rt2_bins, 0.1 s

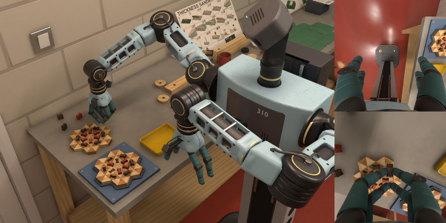R 284 -568 90, -1 -1 -100, -45 89 0, 6, tips 19 -11 131, 19 10 131, -19 7 129, -19 -8 130. L 345 -51 245, 0 0 -100, 0 -100 0, 112, tips 19 66 131, 19 -66 131, -19 -66 131, -19 66 131. Base. Camera 880 444 1001, -54 -58 -61, -71 70 -3

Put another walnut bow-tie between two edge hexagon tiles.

0 140 143 128 129 128 117 255 128 128 128 128 128 128 128 128 128 128 128 128 128 128 128 128 128 128 0 128 128 128 128 128 128 128 128 128 128 128 128 128 128 128
